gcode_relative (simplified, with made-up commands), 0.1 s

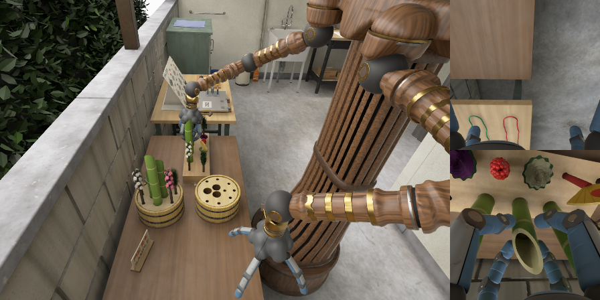R 683 -280 175, 9 11 -99, 61 78 14, 47, tips 0 -33 179, 33 0 179, 0 33 179, -33 0 179. L 428 518 227, 0 -1 -100, -72 -69 0, 195, tips 0 136 159, 138 0 162, 0 -138 162, -138 0 162. Base. Camera 633 910 1004, -11 -78 -62, -99 10 5

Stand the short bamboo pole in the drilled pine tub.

T1 G91 G1 X0.0 Y0.0 Z0.0 A0.0 B0.0 C0.0 S45.5
T1 M100 (thumb) 0.0 2.5 0.0
T1 M100 (index) -2.1 0.0 0.1
T1 M100 (middle) 0.0 -2.0 0.0
T1 M100 (ring) 2.1 0.0 0.1
